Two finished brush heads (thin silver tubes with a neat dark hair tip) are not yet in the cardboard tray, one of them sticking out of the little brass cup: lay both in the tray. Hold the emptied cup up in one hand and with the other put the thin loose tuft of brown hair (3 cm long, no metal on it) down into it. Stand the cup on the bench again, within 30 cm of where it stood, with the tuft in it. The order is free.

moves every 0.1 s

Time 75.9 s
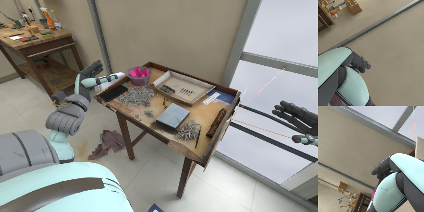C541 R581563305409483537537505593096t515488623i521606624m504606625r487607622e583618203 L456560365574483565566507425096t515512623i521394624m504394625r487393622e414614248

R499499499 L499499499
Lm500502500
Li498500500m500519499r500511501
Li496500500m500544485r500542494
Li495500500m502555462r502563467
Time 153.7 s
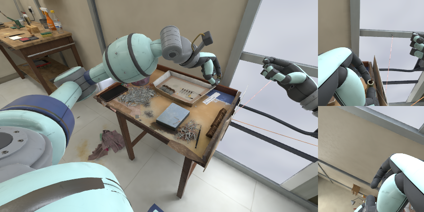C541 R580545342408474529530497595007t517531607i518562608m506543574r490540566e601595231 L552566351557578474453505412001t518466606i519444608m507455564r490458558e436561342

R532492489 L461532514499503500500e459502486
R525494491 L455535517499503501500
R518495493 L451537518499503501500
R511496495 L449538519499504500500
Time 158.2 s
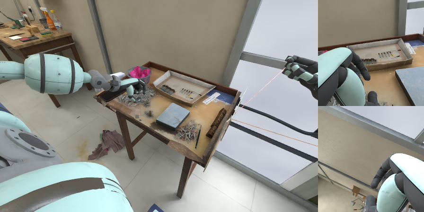C541 R590543339408474528530497595007t517531607i518562608m506543574r490540566e605592229 L484603381550586493454520413014t517473606i517433608m506456574r490460566e389533314

L498487496507496501500e498509499
L499487497507495501500
L499486497507495501500
L498487497507495501500
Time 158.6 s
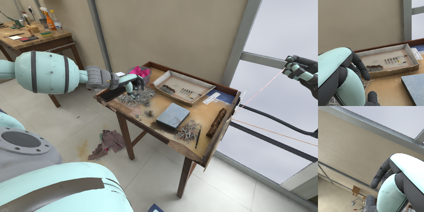C541 R590542339408474528530497595007t517531607i518562608m506543574r490540566e605592229 L484597381549587504459527413014t517473606i517433608m506456574r490460566e387531311

L498490498506496501500
L499495498
hold
hold
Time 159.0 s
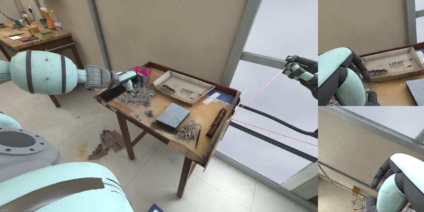C541 R590542339408474528530497595007t517531607i518562608m506543574r490540566e605592229 L483595382548587511462531413014t517473606i517433608m506456574r490460566e386531310

hold
hold
hold
hold
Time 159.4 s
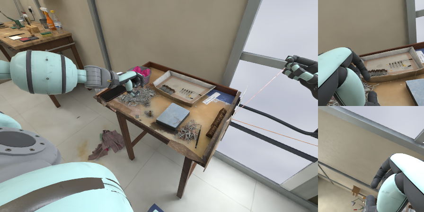C541 R590542339408474528530497595007t517531607i518562608m506543574r490540566e605592229 L483595382548587510462531413014t517473606i517433608m506456574r490460566e386531310

hold
hold
hold
hold
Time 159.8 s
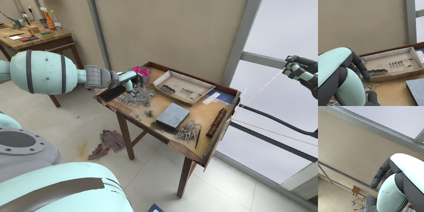C541 R590542339408474528530497595007t517531607i518562608m506543574r490540566e605592229 L483595382548587510462531413014t517473606i517433608m506456574r490460566e386531310

done
